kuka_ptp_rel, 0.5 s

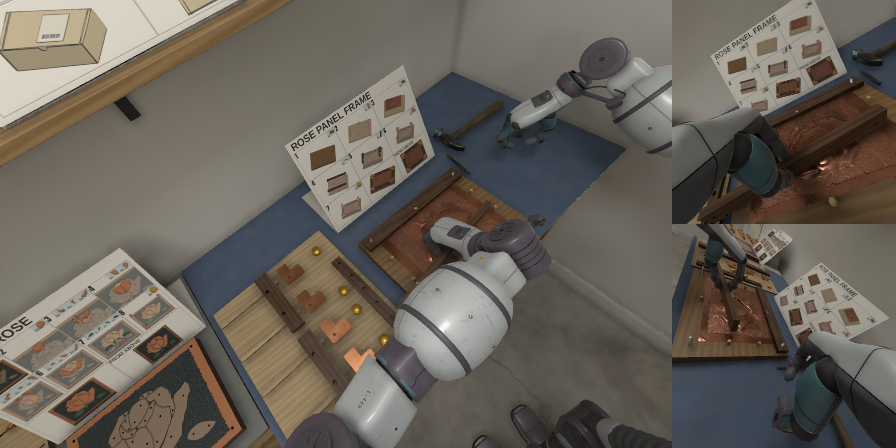R joints 33 32 -6 88 63 -86 -50, 682 -345 905, 0 0 -100, 53 85 1, 11, tips 24 36 133, 26 81 135, 8 54 93. L joints 58 33 -82 117 13 -92 95, 560 6 867, 5 -5 -100, -97 -25 -4, 10, tips 21 -42 153, 30 -73 155, 6 -74 154. Torso joints 557. Base. Camera 341 328 1607, 52 -16 -84, -52 -84 -16

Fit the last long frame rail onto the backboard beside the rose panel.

R: PTP_REL {A1 0.10, A2 0.01, A3 -0.03, A4 0.33, A5 -0.09, A6 -0.08, A7 0.25}
R: GRIP(11.4)
L: PTP_REL {A1 4.08, A2 3.53, A3 1.24, A4 4.00, A5 4.73, A6 -0.51, A7 -6.02}
L: GRIP(0.0)
